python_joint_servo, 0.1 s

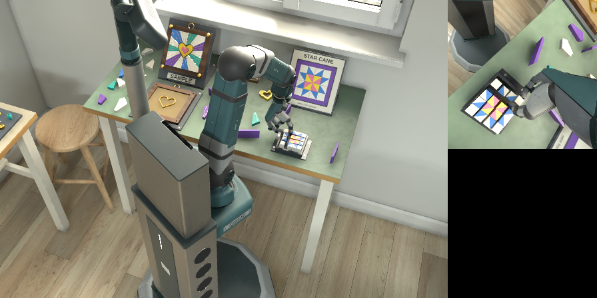R joints -14 11 124 45 -105, 431 56 816, 29 -53 -80, -39 70 -60, 6, tips 16 30 124, 18 61 109, 6 40 64. Torso joints 468. Base. Camera -520 -737 2108, 42 51 -75, 76 -64 0
arm.servo_j([-0.248, 0.199, 2.162, 0.785, -1.835])
arm.gripper.move(0.006)
arm.move_thumb(0.016, 0.030, 0.124)
arm.move_index(0.018, 0.061, 0.109)
arm.move_middle(0.006, 0.040, 0.064)
torso.move(0.468)
base.move(0.000, 0.000, 0.000)

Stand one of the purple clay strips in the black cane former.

arm.servo_j([-0.250, 0.174, 2.154, 0.819, -1.833])
arm.move_index(0.018, 0.062, 0.109)
arm.move_middle(0.006, 0.041, 0.064)
